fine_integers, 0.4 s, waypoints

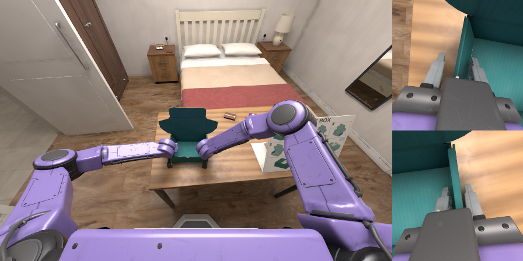R 531 -66 25, 54 -10 -84, 1 -99 12, 28. L 527 153 43, 55 10 -83, 1 -99 -11, 46. Base. Head 0 52. Camera 120 -1 716, 62 0 -79, 0 -100 0
53110,-6588,2534,29081,628,8468,2763,52750,15295,4254,-29068,320,-8649,4586,0,0,0,-10,9071

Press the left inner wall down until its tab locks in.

53362,-6721,1377,28970,538,8780,2763,53180,15773,3946,-28938,315,-8557,4501,0,0,-3,6,9070
